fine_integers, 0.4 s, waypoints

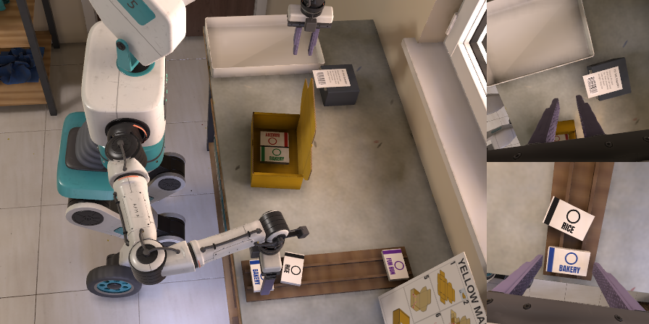R 406 -471 49, -1 -1 -100, 7 -100 0, 104. L 567 203 203, 1 0 -100, 100 -6 1, 35. Base. Camera 203 -1147 1613, 9 55 -83, 100 -5 7
40635,-47092,4950,31346,1054,-115,10419,56719,20259,20276,22809,21533,86,3547,0,0,0

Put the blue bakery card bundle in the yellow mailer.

40652,-47090,3135,31377,1064,52,8519,56713,20272,20279,22806,21532,89,3547,4,-1,1
